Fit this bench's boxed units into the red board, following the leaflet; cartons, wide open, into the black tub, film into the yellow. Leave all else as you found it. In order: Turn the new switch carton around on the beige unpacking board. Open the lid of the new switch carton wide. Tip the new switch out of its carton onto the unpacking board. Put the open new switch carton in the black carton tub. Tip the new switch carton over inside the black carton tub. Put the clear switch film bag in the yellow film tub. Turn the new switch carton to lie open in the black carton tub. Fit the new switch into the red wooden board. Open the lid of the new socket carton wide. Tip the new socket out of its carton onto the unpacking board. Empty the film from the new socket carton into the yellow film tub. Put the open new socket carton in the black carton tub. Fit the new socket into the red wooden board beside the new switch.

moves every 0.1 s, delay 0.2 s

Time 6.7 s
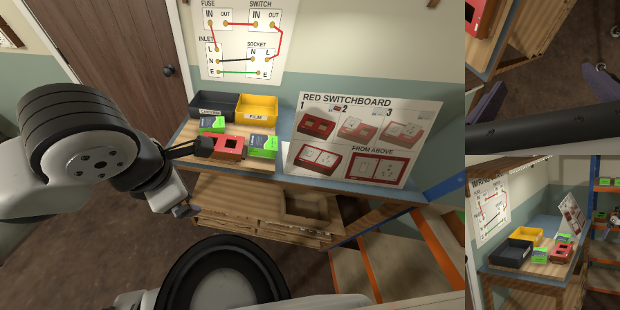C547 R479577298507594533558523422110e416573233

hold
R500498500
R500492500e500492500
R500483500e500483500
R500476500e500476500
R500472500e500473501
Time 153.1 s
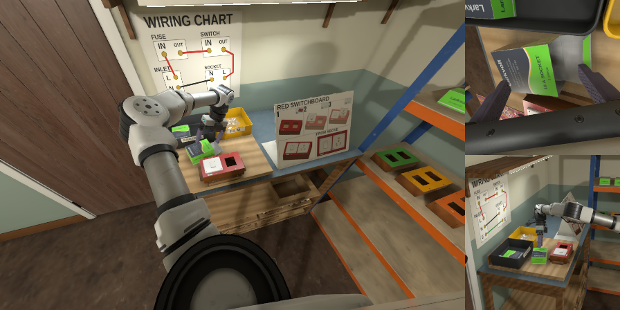C547 R475629389463590478577543547099e458551324

R511504507498500503500
R511503507498500503500
R510504506
R508506505
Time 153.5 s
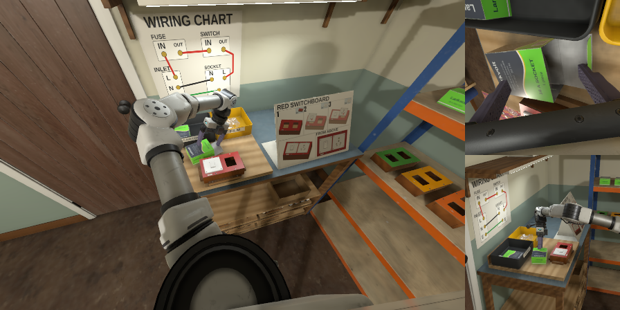C547 R477633390459587475575548545099e463555328

R506508504500500501500
R504509502499500502500
R503507501
hold
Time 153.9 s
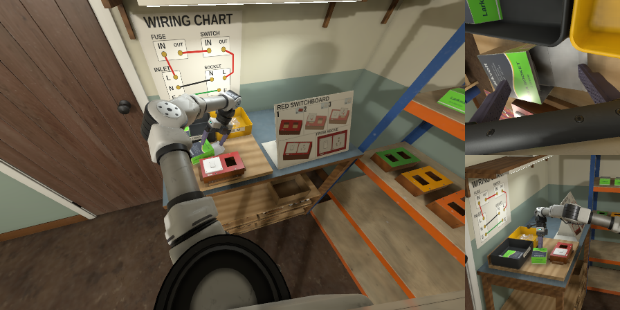C547 R479635392457586474574550545099e466557330

hold
hold
hold
hold
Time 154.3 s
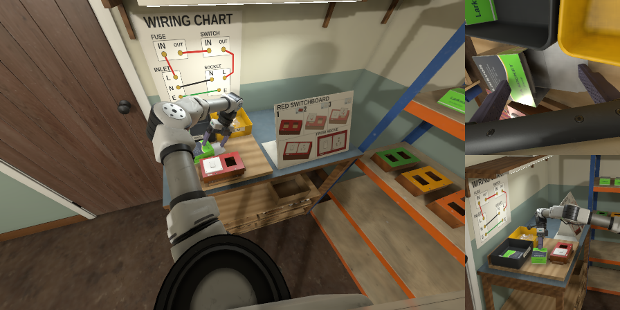C547 R480637392456586473573552544099e467558331

R499488500501502500500
R497477500503505500500
R493476499507513499500
R490484498510522497500
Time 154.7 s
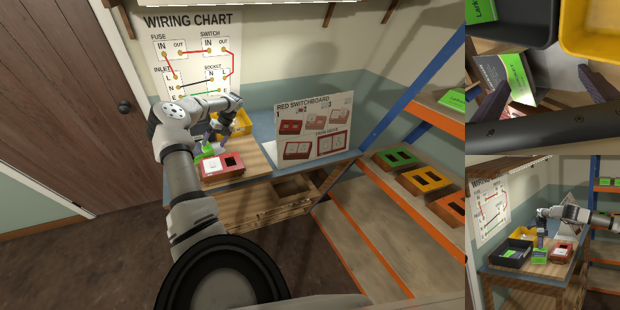C547 R480636392456586474574552544099e467557330

R487491498512529495500e454487466
R487493498514532494500e443504459
R487495498515534492500e442509453
R488495498514534490500
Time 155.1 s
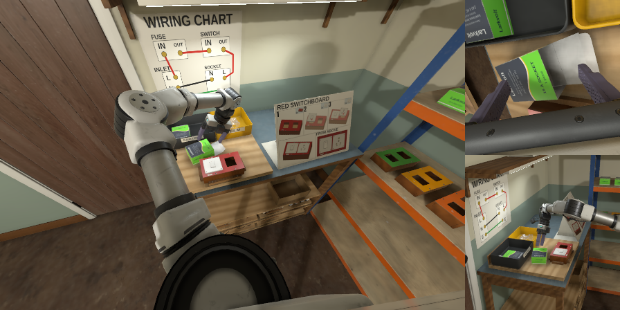C547 R476628392455589498586544528099e455548321

R490496496512535489500
R491497495511535488500
R491499494510535486500
R490501493508536484500
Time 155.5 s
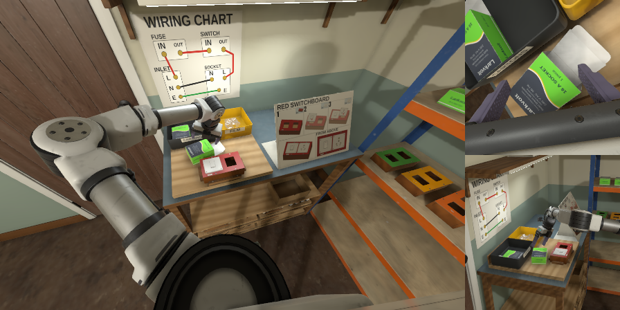C547 R472626390476591534595529490099e434551300

R490502492506536483500
R490502491505536482500
R491503489503537482500
R491503488502535483500
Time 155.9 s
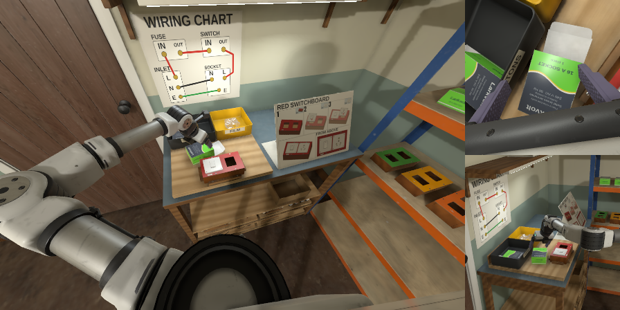C547 R468625387516587547583514446099e420564279

R495501491501523489500
R499501496501510495500
hold
hold
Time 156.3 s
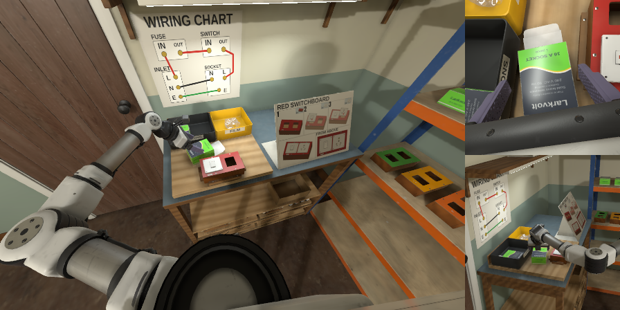C547 R465626383554577534554500416099e418584274

R506511505
R512522508
R514526508
R510521506
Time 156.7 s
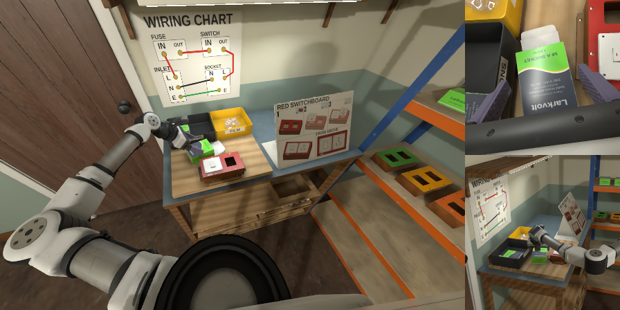C547 R466627383555576534552500414099e418585275

R505512503
hold
hold
hold
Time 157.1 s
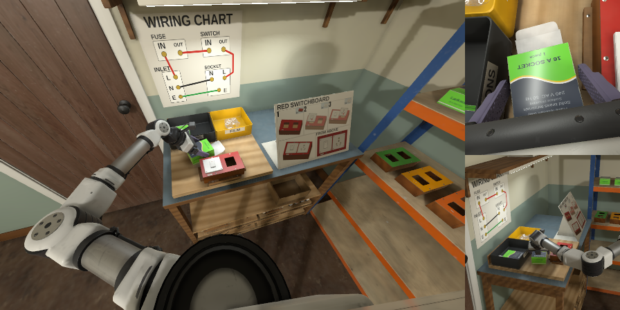C547 R470636386555576534552500414099e419589278

R500500500499500500483
hold
R500500500500500500500
hold
hold
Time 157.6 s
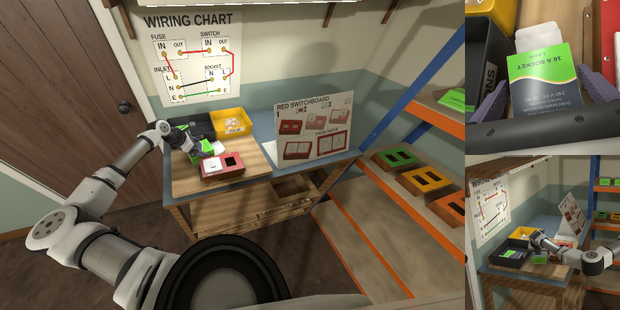C547 R471636386555577533552499414093e419589279

hold
R500498500500501500500
R499495499501503498496
R500493498502505497500
R500492498502506497500
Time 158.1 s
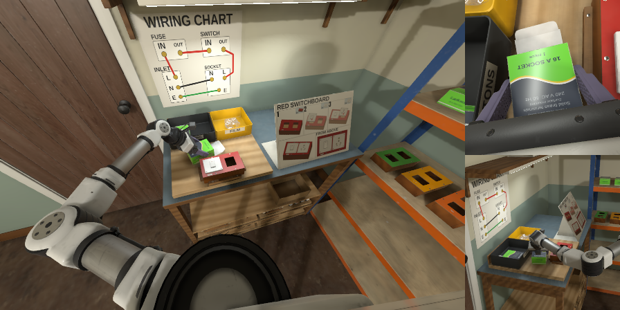C547 R470636386555577533551500414085e419589278

R505493500501506498500
R511495502500505499500
R518496504500505499500
R522496505500505500500
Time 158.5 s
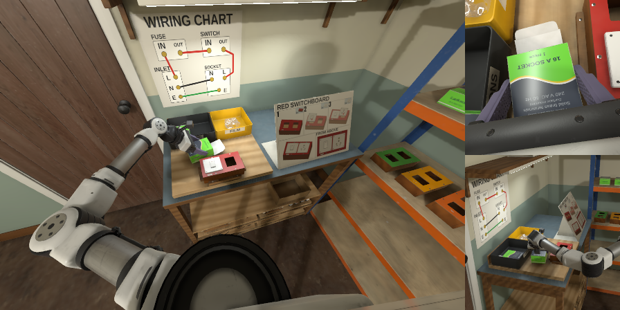C547 R471633385560574530545500411085e420591279

R525497506500505500500
R525497506500504500500
R525497506501504500500
R525497506501504500500
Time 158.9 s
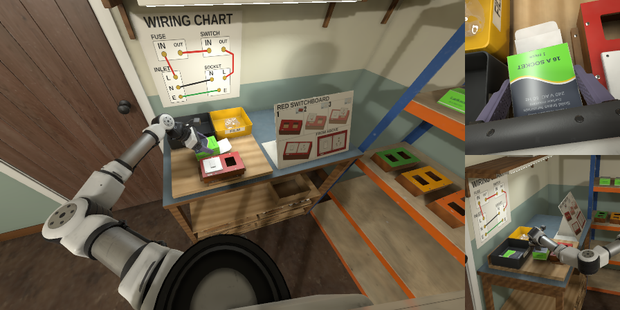C547 R480632387563573526538500408085e422590285

R524498506500505500500
R522498505500504500500
R519498504499503501500
R515498503499502503500
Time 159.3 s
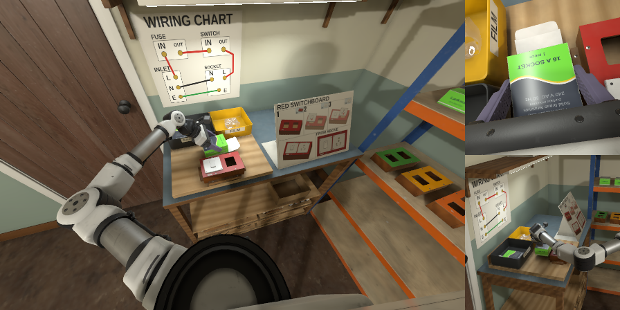C547 R491631390565573521531500405085e425590293

R510498503499502505500
R507499502499501505500
R504499501498500505500
R503499500498500506500
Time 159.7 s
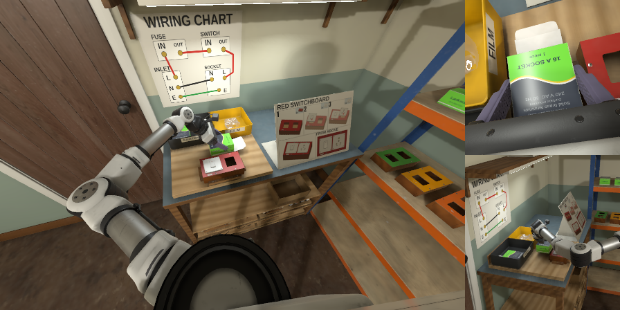C547 R496630391562576519529500404085e427587296

R502498500498500507500
R502498501499500507500
R502499500499500505500
hold
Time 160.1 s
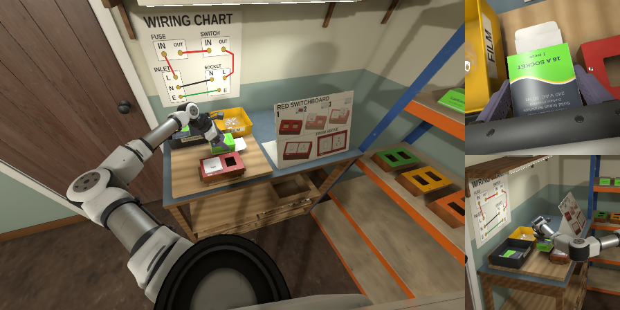C547 R497630392556581517529500404085e429582299

R500500500
hold
hold
R501500500499500501500
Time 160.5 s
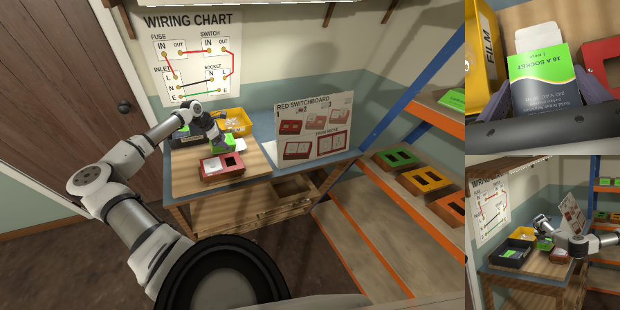C547 R498629392552584516529500404085e429580301

R501499500499500503500
R501499501499500504500
R501499501499500503500
R502499500499500503500
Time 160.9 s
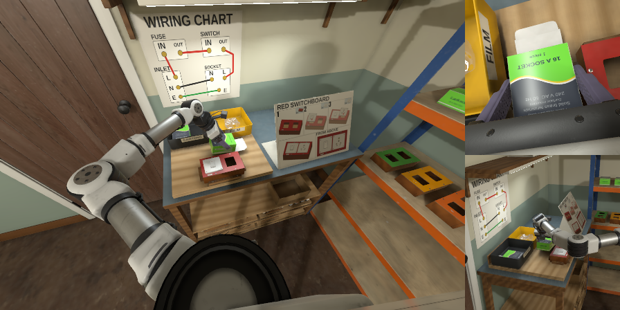C547 R498629392551585515529500404085e430579302

R502499500499500503500
R502499500499500503500
R501499500499500503500
R501499500499500504500
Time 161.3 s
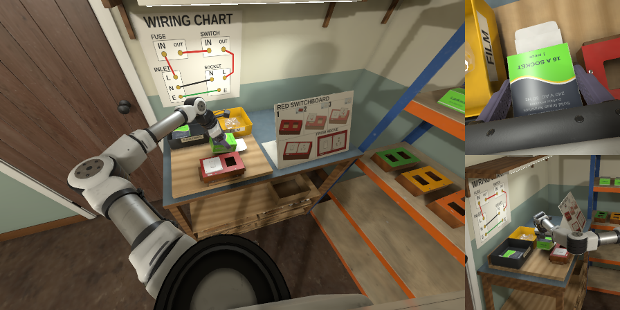C547 R499629392547587514529500404085e431576303

R501499500499500504500
R501499501499500503500
R501499501499500503500
R502499501499500503500
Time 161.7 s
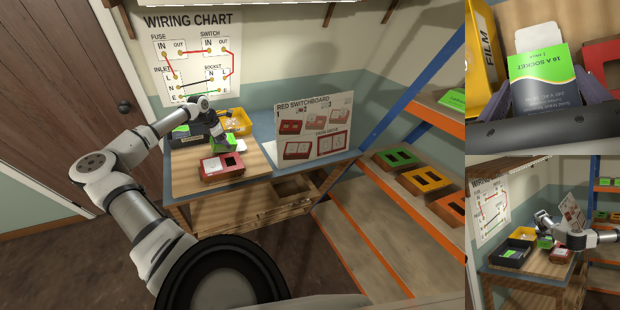C547 R499629392542590512529500404085e432573305

R502499500500500503500
R501499500500500503500
R501499500499500503500
R502499500499500503500
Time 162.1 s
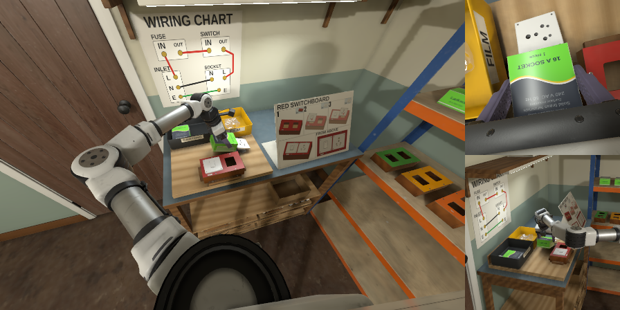C547 R500628393538592512529500404085e434571307

R502500500499500504500
R502499500499500504500
R501499501499500503500
hold
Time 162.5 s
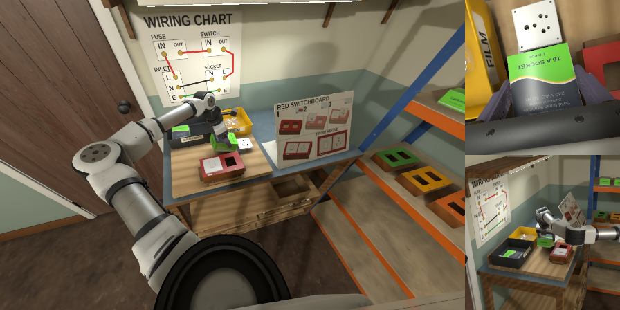C547 R500628393534594511529500404085e435569308

hold
R500500500
hold
R498500499
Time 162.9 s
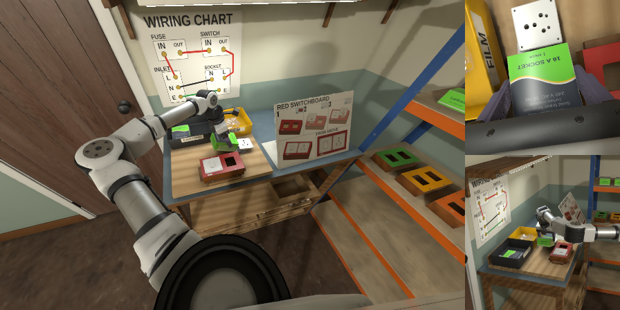C547 R500628393531594510529500404085e437568310

R487500496
R475500493500500498500
R468500491500500497500
R468499491501500497500
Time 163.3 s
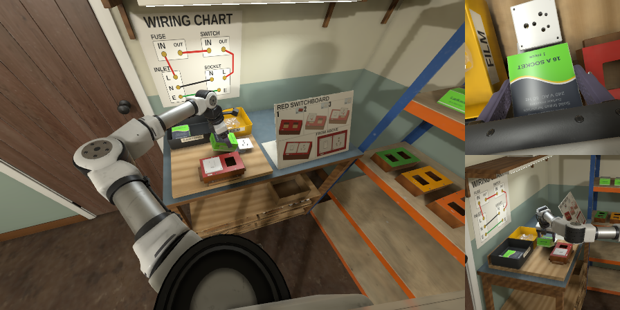C547 R499628392531595510529500404085e435568308

R471498492501500497500
R474495492501500495500
R480488495502500491500
R488480497504500487500
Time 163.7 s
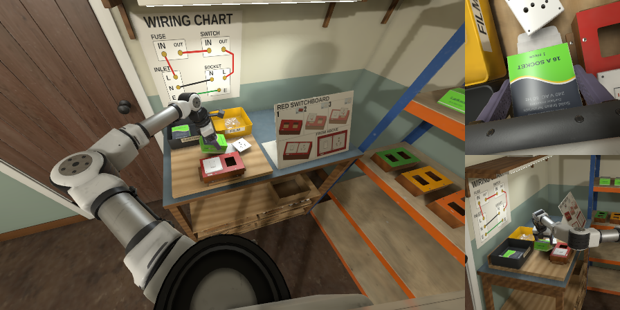C547 R486627389535593511529500404085e429570300

R495473499504498487500
R499468501503495490500
R505466504502489494500
R511466507501484497500
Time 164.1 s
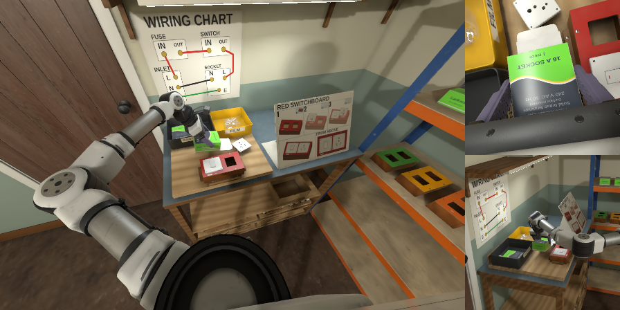C547 R480620387549586515530500405085e424574292

R515471509501479498500
R517477511502475498500
R519482512502472498500
R519484512502470498500
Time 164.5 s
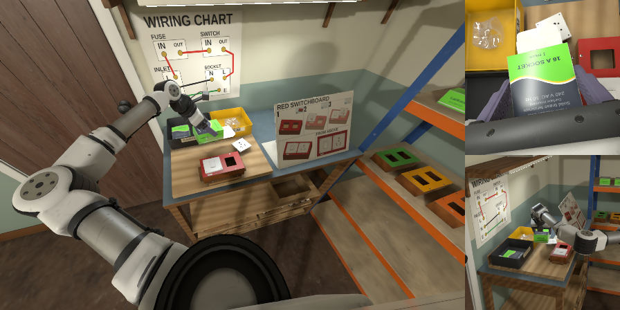C547 R484607390549583528549500413085e424568290

R520486512502470498500
R519487512502469498500e515464507
R519488512502469498500e514480514
R518488512502469498500e513496521
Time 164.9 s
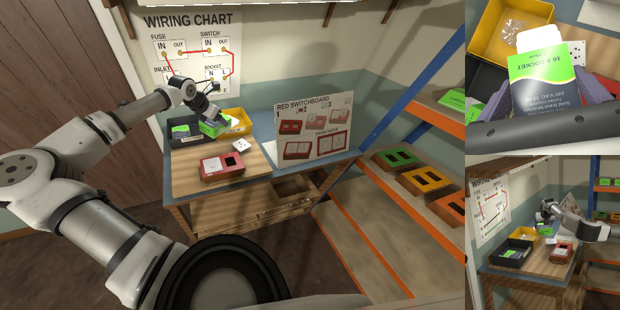C547 R491600395535581548580501440085e426553289

R517489511502469499500e516501527
R517491511502469499500e520503532
R516495510502470499500e524498532
R515501509502472500500e526500533
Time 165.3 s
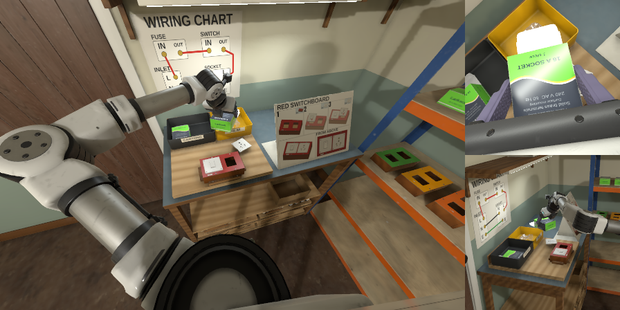C547 R499595400509579561599500486085e434549300

R513515507502476500500e523511532
R511526506502480500500e520515528
R505522503501488500500e513510517
R502509501
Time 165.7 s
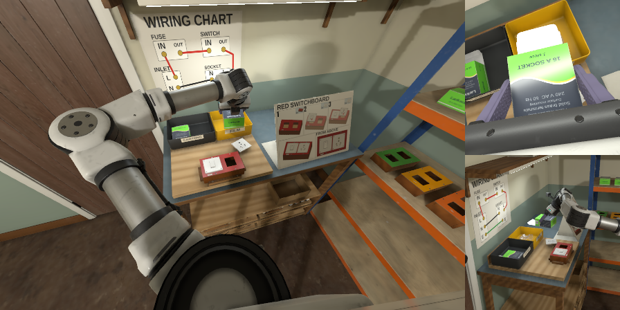C547 R505596404488577562598500519085e442550310

hold
hold
hold
hold
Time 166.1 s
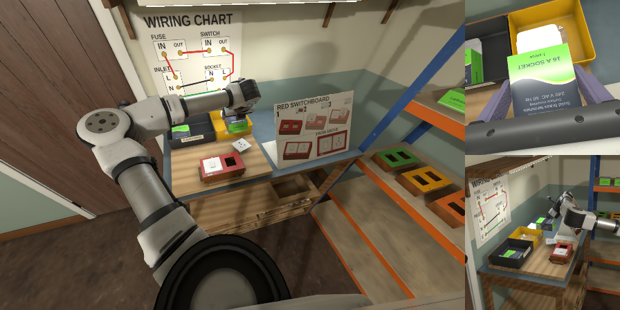C547 R506602404481576562596500529085e445553315

hold
R500501502496500499500
R499503504491500497500
R499503505489500497500
R498503505490500497500
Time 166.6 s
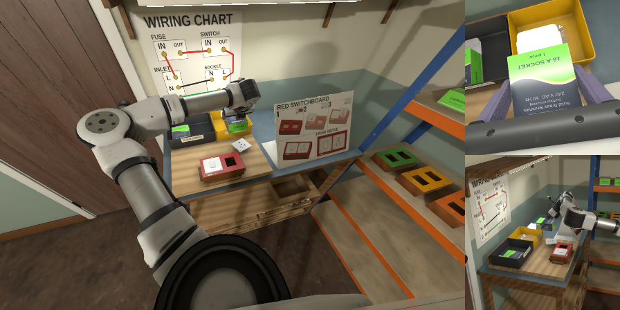C547 R506602405482578560596500529085e445553315

R498503504490500497500
R499503505490500497500
R499503505489500497500
R499503505489500497500
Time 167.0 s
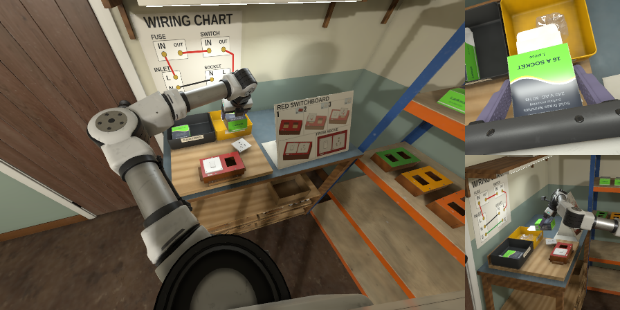C547 R506603406485587548596500529085e448554317

R499503504490500497500
R499503504490500497500
R499503504490499497500
R499502505490499497500
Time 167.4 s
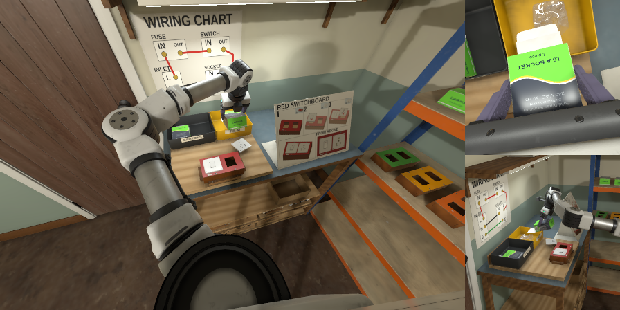C547 R505605409490594532596500529085e453557322

R499502505490500497500
R499502505489500497500
R498503504489500497500
R499502504490500497500
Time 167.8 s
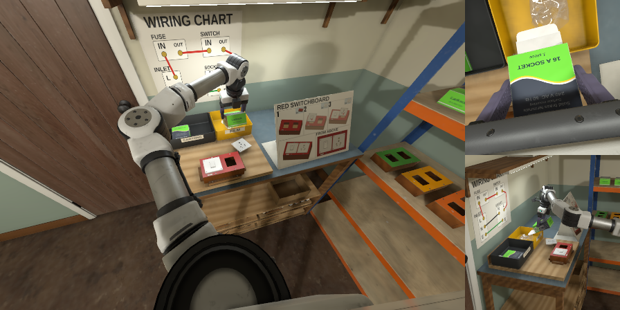C547 R505606410494598520596500530085e457558325

hold
R500500501
R499500500500500500500
hold
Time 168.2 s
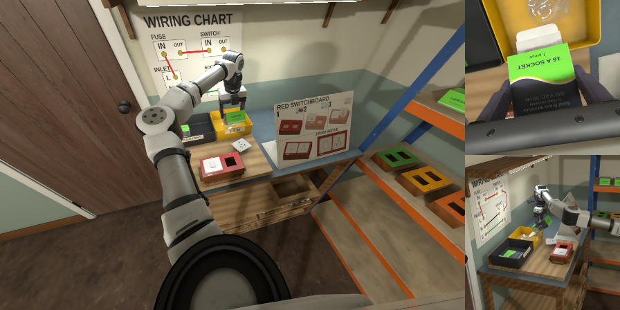C547 R504607412498600507596500530085e463559329

hold
hold
hold
hold
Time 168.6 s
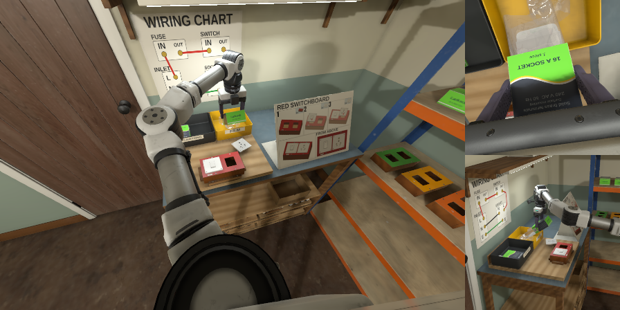C547 R504607412498600507596500530085e463559329

hold
hold
hold
hold
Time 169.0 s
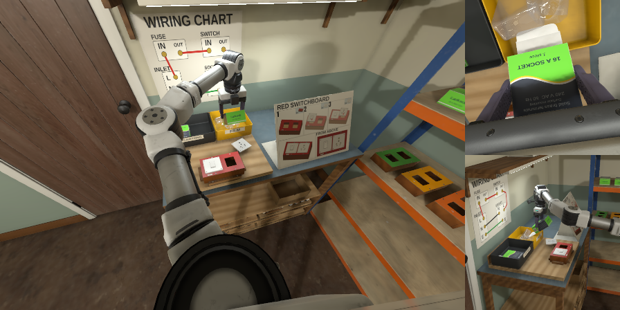C547 R504607412498600507596500530085e463559329

R501500496509500503500
R502499491518500506500
R503498487522500507500
R504497487522500506500
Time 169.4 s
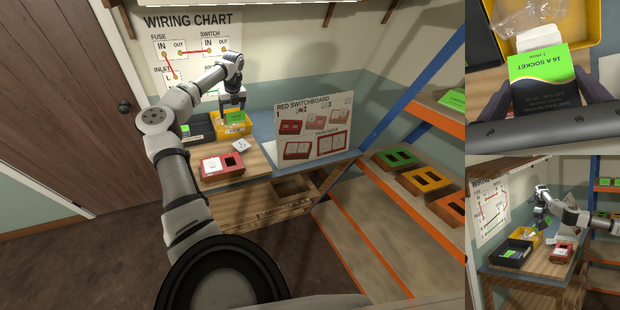C547 R504607411496599511595500530085e461559328

R504498488522500506500
R502497488521500506500
R495497490518500505500
R486498493513500504500
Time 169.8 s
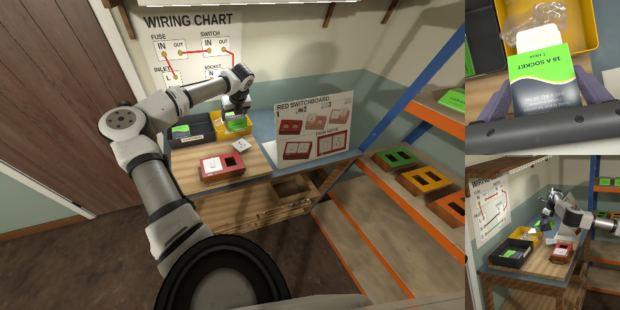C547 R506606406486588545595500530085e448553317

R472500497507500502500
R462500500
R457500501
R457500501
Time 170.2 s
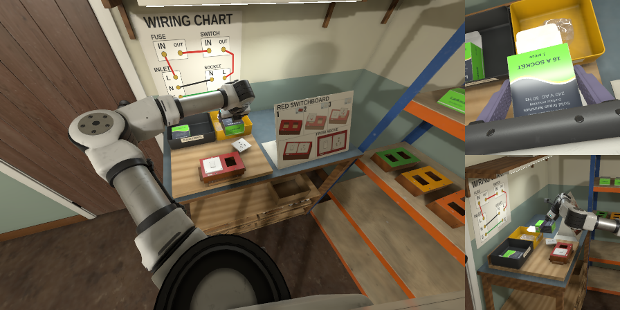C547 R500605403482579558595500530085e442553311

R457500501
R457499501
R457500501
R460500501
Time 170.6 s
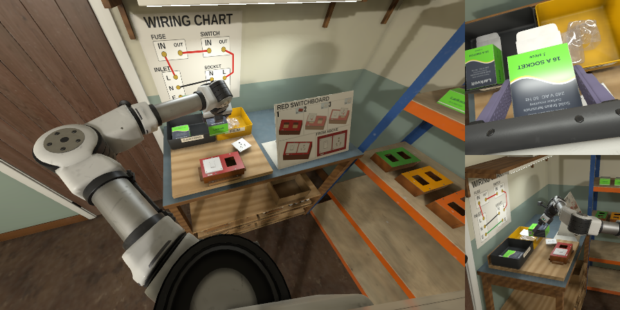C547 R483605404482579558596500530085e434554302

R474500500
hold
R499500500500500501500
hold
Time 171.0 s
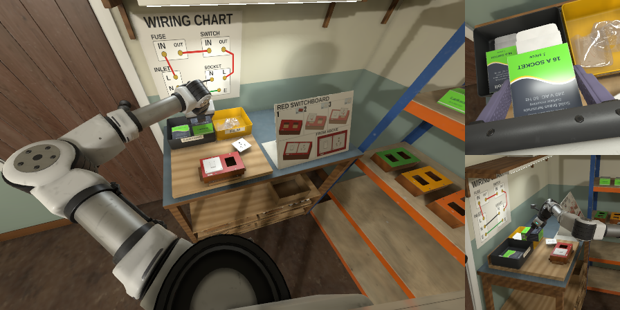C547 R467605404482579558596499530085e428556294

R499501503499500500500
R496505515493500498500
R492511528487500496500
R491514535483500495500
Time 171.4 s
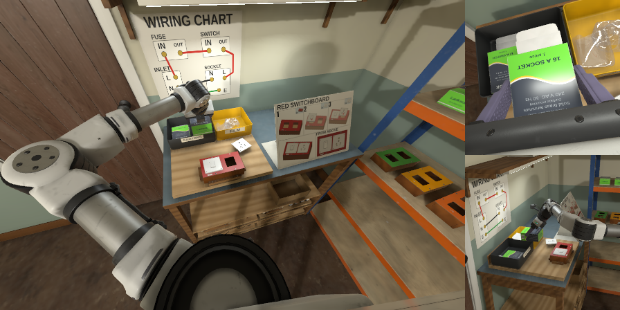C547 R467605404482579558596500530085e428556295

R490515535483500495500
R491515531484500495500
R492518527486500496500
R494523522488500496500
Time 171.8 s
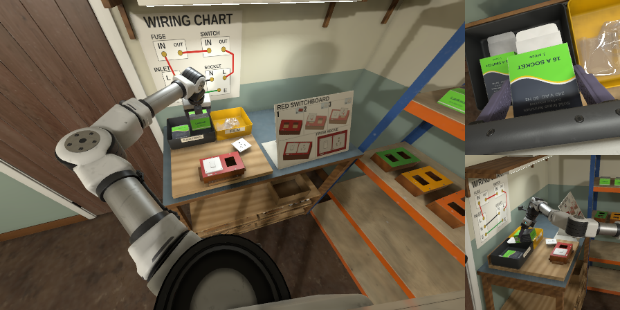C547 R463610416488591539596500529085e438560309

R495526517491500497500
R497526509498500500500
R498522503506499503500
R499519498514499505500
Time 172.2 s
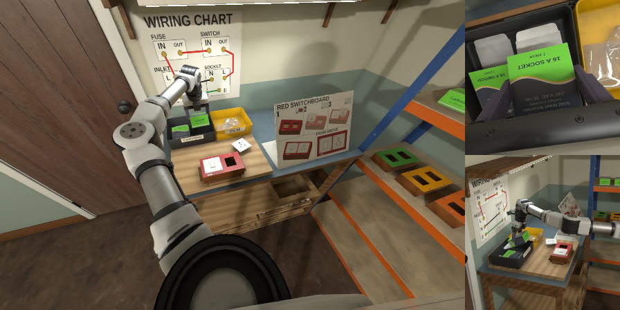C547 R461619426494597522596499529085e452566323

R500516496517500505500
R502515494518501505500
R502514494517500505500
R502514494517500504500
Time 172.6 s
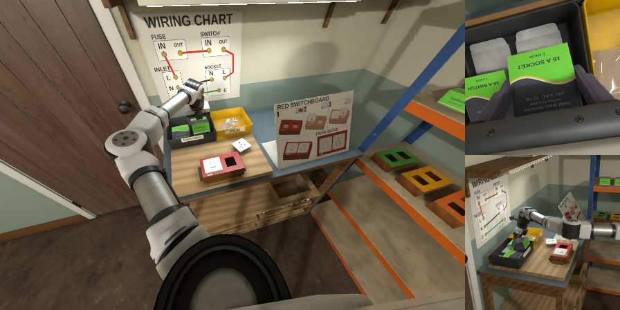C547 R460628426488592537595501530085e444569317

R502513494515500504500
R502509495510501502500
hold
hold
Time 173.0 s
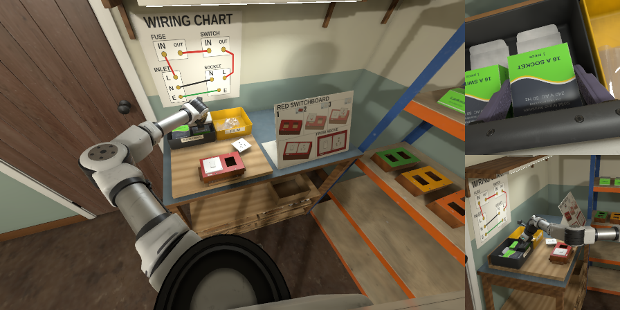C547 R461633423482580557595500530085e435571309

hold
R499500501500499501510
hold
R500500500500500500500
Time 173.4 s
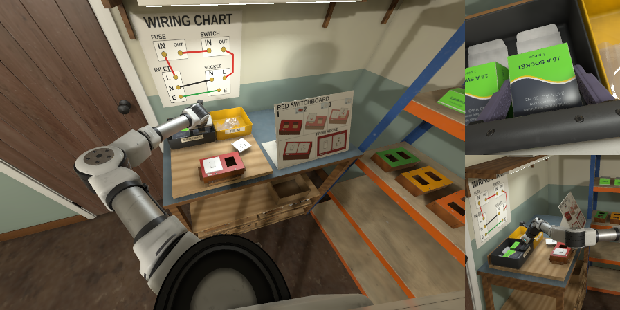C547 R462634423482578560596500529085e434572307

hold
hold
hold
R500495500
